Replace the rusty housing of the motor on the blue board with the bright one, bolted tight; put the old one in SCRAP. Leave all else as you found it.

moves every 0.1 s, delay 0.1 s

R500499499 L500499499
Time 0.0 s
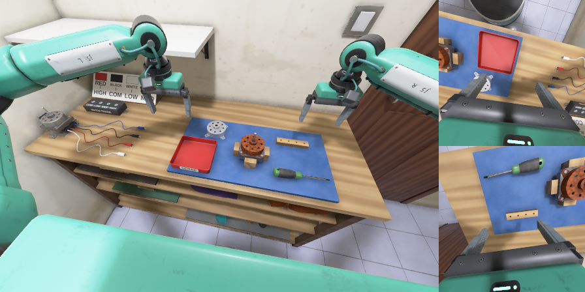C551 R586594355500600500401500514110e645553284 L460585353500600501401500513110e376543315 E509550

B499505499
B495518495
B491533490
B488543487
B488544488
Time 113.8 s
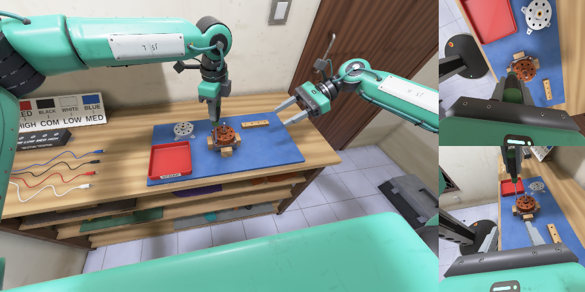C551 R550588353420558484480499598060e652562289 L497585350501600500515500599029e412524310 E490550

L500487498501522500500
L499494498500548500500
L499499499500560501500
L499499500501562500500
L500499498501562500500
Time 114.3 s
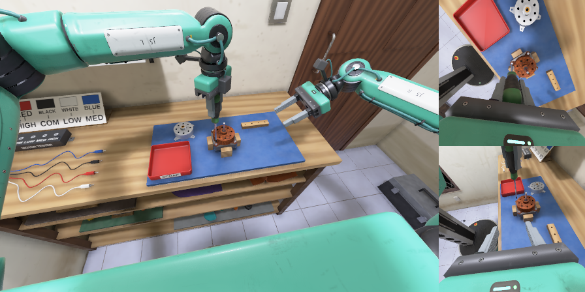C551 R550588353420558484480499598060e652562289 L497581350500600500570500572029e412527311 E490550

L499499498500562500500
L499499498500563500500
L499499499501563500500
L499499499501562500500
L500499499500562500500
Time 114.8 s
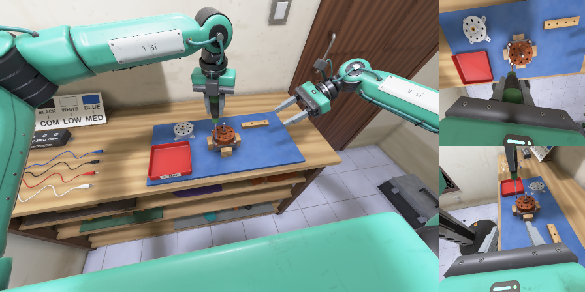C551 R550588353420558484480499598060e652562289 L497581350500600501595500468029e411534313 E490550

L500499498500562500500
L499499498500563500500
L499499499501563500500
L499499499500562500500
L499499499500562500500
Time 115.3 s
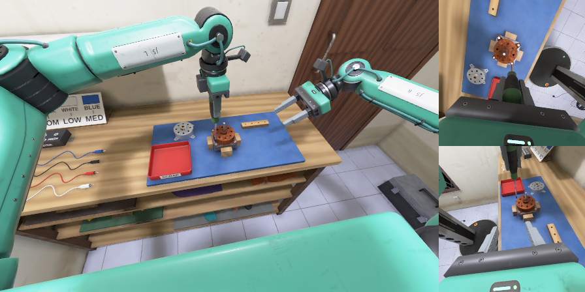C551 R550588353420558484480499598060e652562289 L497581350500600501513501401029e411539314 E490550

L499499499500563500500e501505501
L499499498500563500500
L499499498500562500500
L500499498500562500500
L500499499501558500500
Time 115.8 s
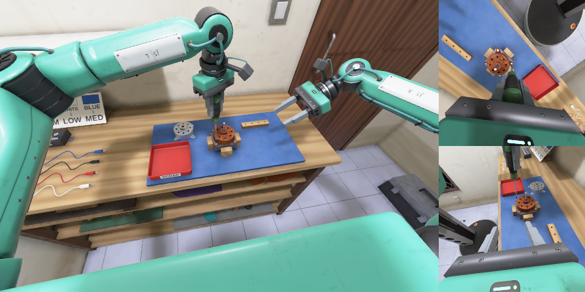C551 R550588353420558484480499598060e652562289 L497581350500600500416500445029e412542315 E490550

L499499499501538500500
L499499499500515500500
hold
hold
L499504498500519499500
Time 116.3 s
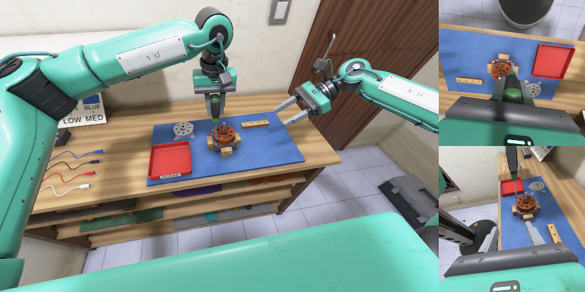C551 R550588353420558484480499598060e652562289 L497581350500600501401500487029e412543315 E490550

L499508498500535499500
L499509499500528500500
L499507499500507500500
L499504499500477500500
L500502498500452500500
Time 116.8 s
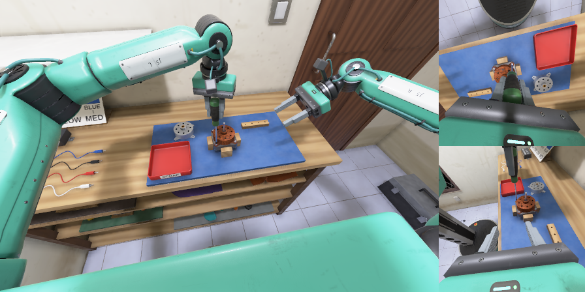C551 R550588353420558484480499598060e652562289 L497585350500600500401500516029e411546315 E490550

L499501499500439500500
L499501499500437500500
L499501499500437500500
L499501499500437500500
L499501499500436500500
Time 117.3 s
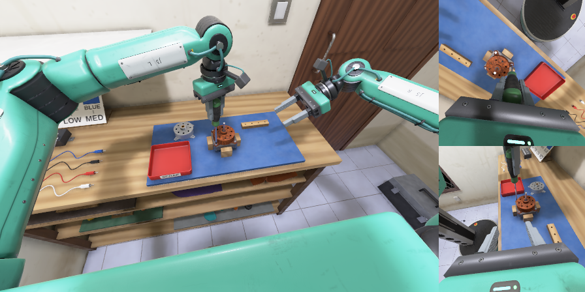C551 R550588353420558484480499598060e652562289 L497585350500600501438500422029e411544315 E490550

L499501499500436500500e500492499
L499501499500436500500
L499501499500437500500
L499501499500437500500
L499501499500437501500
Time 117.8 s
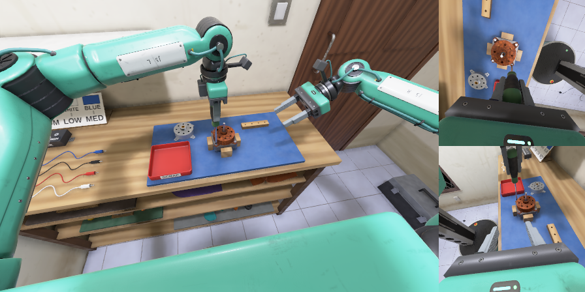C551 R550589353420558484480499598060e652562289 L497585350500600500544500410029e411540315 E490550

L499501499500436501500
L499500498500436501500
L498500498500437500500
L498500499500437500500
L499500499500437501500e503489498
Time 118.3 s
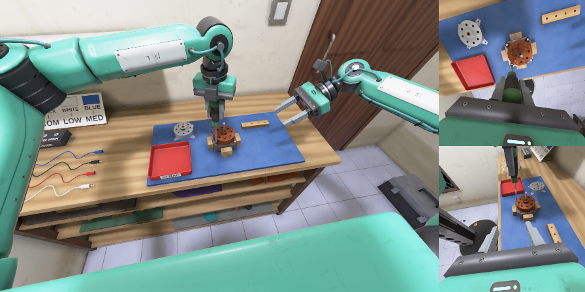C551 R550588353420558484480499598060e652562289 L497585350500600500600500501029e411536314 E490550

L499500499499437501500
L499500498500438501500
L499500499500438500500
L499500499499437500500
L499499499499441500500
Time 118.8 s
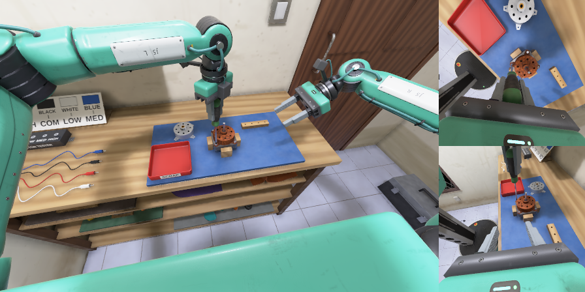C551 R550588353420558484480499598060e652562289 L497585350501600500542500591029e411530312 E490550

L499492498500462501500
L499486498500489500500
L499487499500523500500
L499494499500548500500
L500499499500560500500
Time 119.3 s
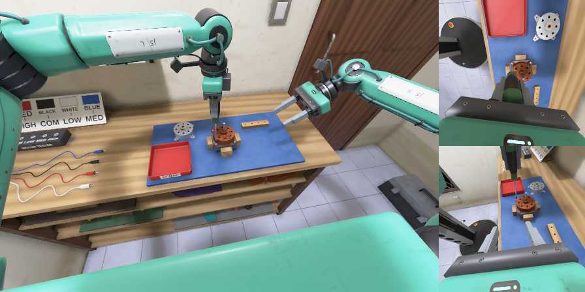C551 R550588353420558484480499598060e652562289 L497581350500600500522500598029e412528312 E490550

L499499499500562500500
L499499498500562500500
L499499498501562499500
L499500498501563499500
L499499499500563500500
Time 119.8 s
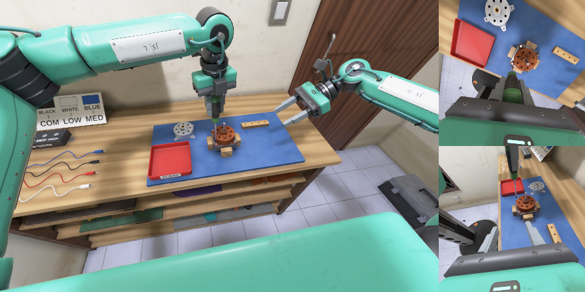C551 R550588353420558484480499598060e652562289 L497581350500600500597500524029e411534313 E490550

L499499499500562500500e502507502
L500499499500562499500
L499499499501562499500
L499499499501563500500
L499499498500563500500
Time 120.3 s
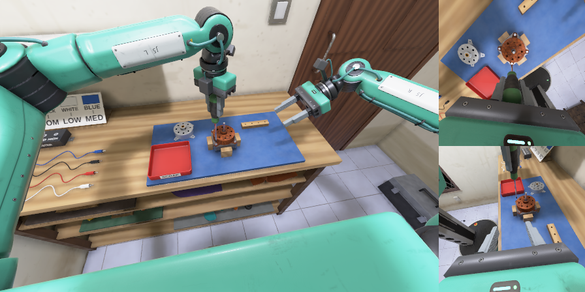C551 R550588353420558484480499598060e652562289 L497581350500600501564501423029e411538314 E490550

L500499498500562500500
L499499499500562500500
L499499499500563500500
L499499499500563499500
L500499499500562499500
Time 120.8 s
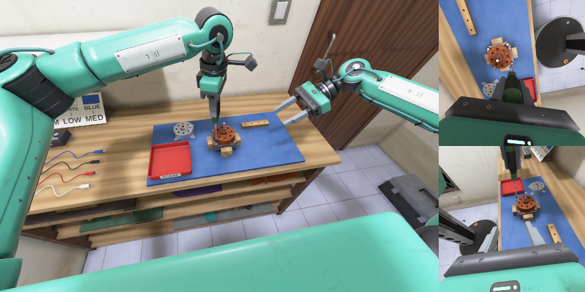C551 R550588353420558484480499598060e652562289 L497581350500600501458501409029e412543315 E490550

L499499498500562500500
L499499498500558500500
L500499499500538500500
L499499499500515500500
hold
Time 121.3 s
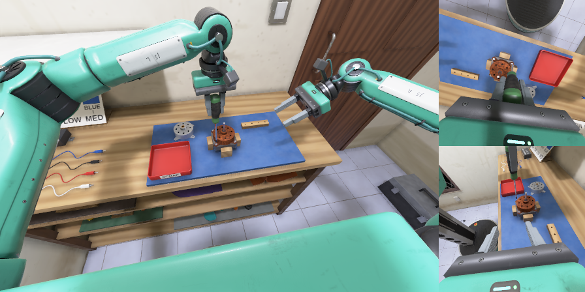C551 R550588353420558484480499598060e652562289 L497581350501600500403500476029e412545315 E490550

hold
L499502499501519500500
L500506499501535500500
L500509498501528500500
L499508498500507500500
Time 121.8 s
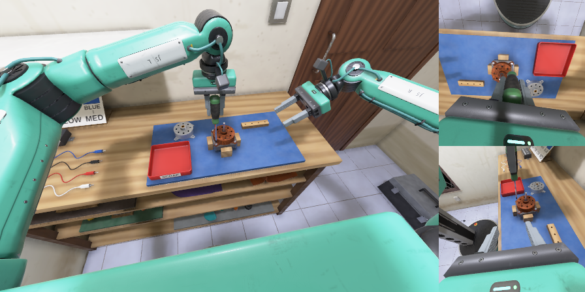C551 R550588353420558484480499598060e652562289 L497583350500600501400500506029e412547316 E490550

L499504499500477500500
L499501499500452499500
L499500499500440499500
L499500499500437500500
L500500499500436500500
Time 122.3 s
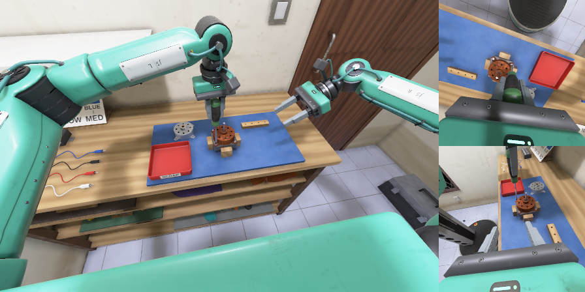C551 R550588353420558484480499598060e652562289 L497585350501600501416501446029e411546316 E490550

L499500499500437500500e500492499
L499500499500438500500
L499500499500438500500
L499500499500437500500
L499500499500437500500
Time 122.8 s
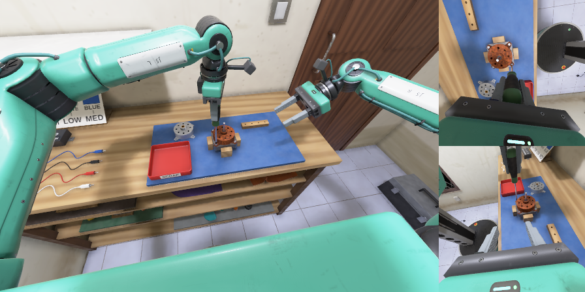C551 R550588353420558484480499598060e652562289 L497585350500600500512500401029e411542315 E490550

L499500499500438500500
L499500499500438500500
L499500499500437500500
L499500499500437500500
L499500499500438500500
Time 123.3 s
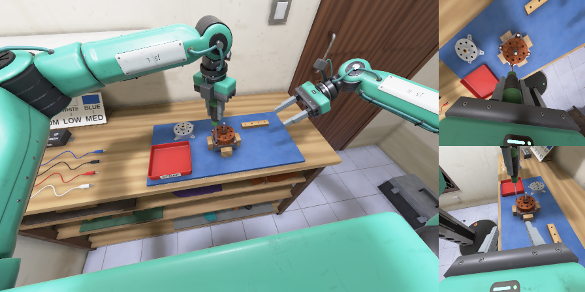C551 R550588353420558484480499598060e652562289 L497585350500600500595500468029e411539314 E490550

L499500499500438501500
L499500499500437501500
L499500499500437500500
L499499499500437500500
L499499499500438500500
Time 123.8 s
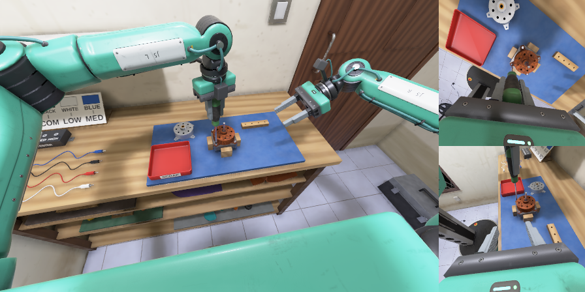C551 R550588353420558484480499598060e652562289 L497585350501600500570500571029e411535313 E490550

L500499499500438501500
L499498499500442500500
L499492499500462500500
L499485498501489500500
L499487498501522500500
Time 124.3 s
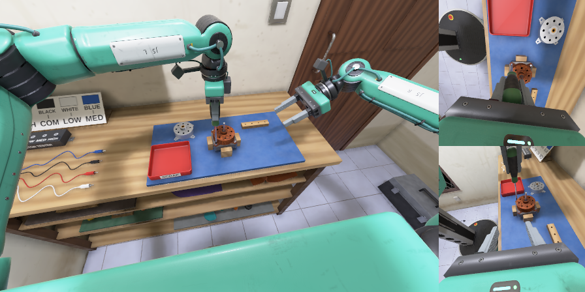C551 R550588353420558484480500598060e652562289 L497583350500600500489500599029e411529312 E490550

L499494498500548500500
L499499499500560500500
L500499499500562500500
L500500498501562500500
L499499499501562500500
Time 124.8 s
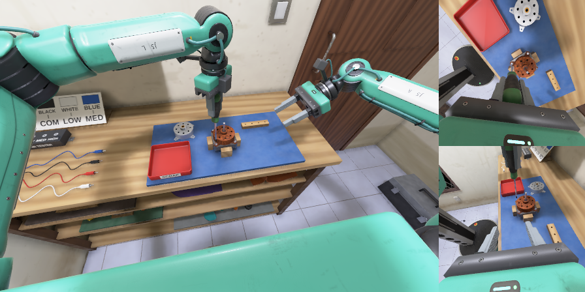C551 R550588353420558484480499598060e652562289 L497581350500600500570500571029e411534313 E490550

L499499499501562500500
L499499499500563500500
L499499499500563500500
L499499499500562500500
L499499498501562500500
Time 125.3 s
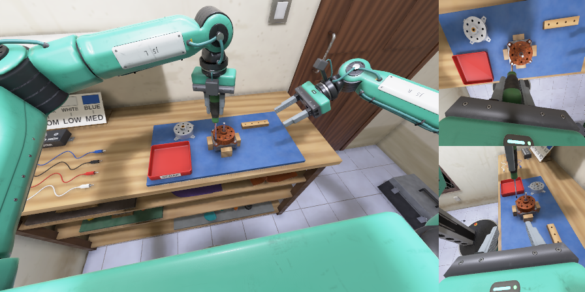C551 R550588353420558484480499598060e652562289 L497581350500600500595500468029e411539314 E490550

L499499498501563500500
L499499498500563500500
L500499499500562500500
L500499499500562500500
L499499499500562500500
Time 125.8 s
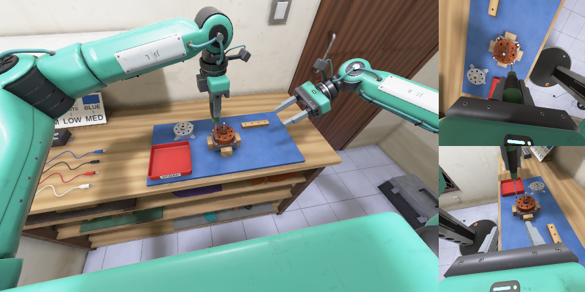C551 R550588353420558484480499598060e652562289 L497581350500600501513501401029e412543315 E490550

L499499498500563500500
L499499499500563500500
L499499499501563500500
L499499499501558500500e501497500
L499499498500537500500
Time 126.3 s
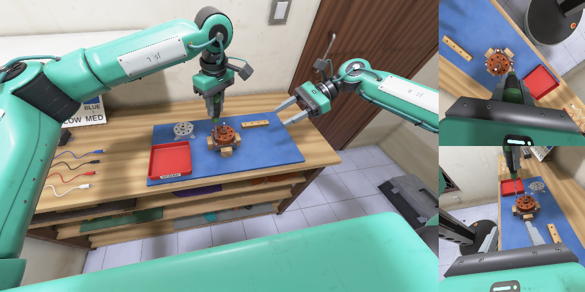C551 R550588353420558484480499598060e652562289 L497581350501600501416501446029e412545315 E490550

L499498498500515500500
hold
hold
L499503500500518500500
L499508500499534500500
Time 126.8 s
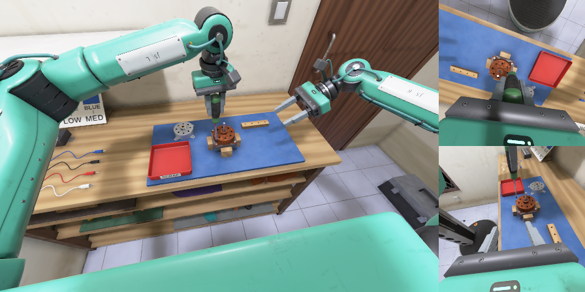C551 R550588353420558484480499598060e652562289 L497581350501600501405501468029e412545315 E490550

L499510499499527500500
L499508499500507500500
L499504498500477500500
L499501498500453500500e499494499
L500501499500441500500
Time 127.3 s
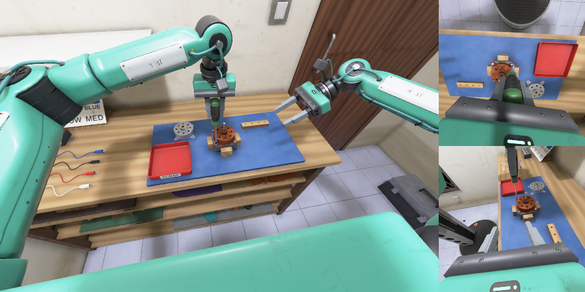C551 R550588353420558484480499598060e652562289 L497585350500600500403501477029e411546316 E490550

L500501499500439500500
L499500499500438500500
L499500499500438500500
L499500499500438500500
L499500499500438500500
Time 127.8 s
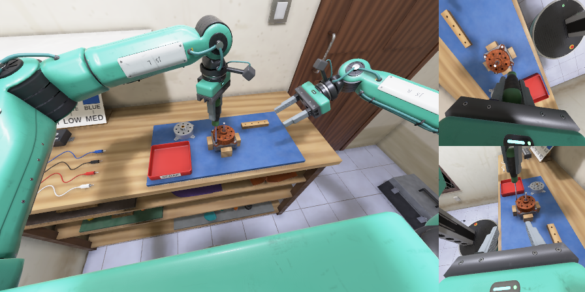C551 R550588353420558484480500598060e652562289 L497585350500600500476500403029e411543315 E490550

L499500499500438500500
L499500499500439501500
L499500499500439501500
L499500499501439501500
L499500499501439501500
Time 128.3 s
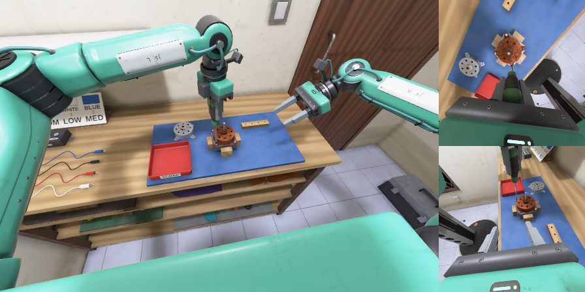C551 R550588353420558484480499598060e652562289 L497585350500600500576500435029e411539314 E490550

L499500499500439501500
L499500499500438501500
L499500499501438501500
L499500499501439501500
L498500499500439500500
